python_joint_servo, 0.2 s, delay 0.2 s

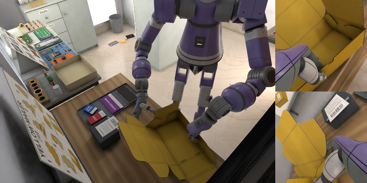R joints 6 31 -18 98 28 -13 105, 476 -164 78, 56 82 -15, 70 -56 -44, 89, tips 14 -5 124, 21 99 126, 4 99 125, -12 99 122. L joints 48 26 -47 87 49 -69 -16, 468 74 48, -11 13 -99, -57 80 17, 0, tips 15 -38 124, 21 -51 125, 5 -50 125, -13 -46 121. Torso joints 513. Base. Camera 1011 45 883, -64 -30 -71, -35 93 -8
right.servo_j([0.111, 0.535, -0.315, 1.706, 0.484, -0.234, 1.833])
right.gripper.move(0.089)
right.move_thumb(0.014, -0.005, 0.124)
right.move_index(0.021, 0.099, 0.126)
right.move_middle(0.004, 0.099, 0.125)
right.move_ring(-0.012, 0.099, 0.122)
left.servo_j([0.831, 0.450, -0.816, 1.517, 0.854, -1.197, -0.285])
left.gripper.move(0.000)
left.move_thumb(0.015, -0.038, 0.124)
left.move_index(0.021, -0.051, 0.125)
left.move_middle(0.005, -0.050, 0.125)
left.move_ring(-0.013, -0.046, 0.121)
torso.move(0.513)
base.move(0.000, 0.000, 0.000)

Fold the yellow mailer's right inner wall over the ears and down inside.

right.servo_j([0.069, 0.431, -0.292, 1.762, 0.367, -0.253, 1.766])
right.gripper.move(0.090)
right.move_thumb(0.016, -0.006, 0.125)
right.move_index(0.020, 0.099, 0.125)
right.move_ring(-0.012, 0.100, 0.122)
left.servo_j([0.829, 0.449, -0.818, 1.512, 0.854, -1.194, -0.288])
left.move_thumb(0.019, -0.067, 0.110)
left.move_index(0.019, -0.031, 0.114)
left.move_middle(0.005, -0.047, 0.124)
left.move_ring(-0.012, -0.045, 0.120)
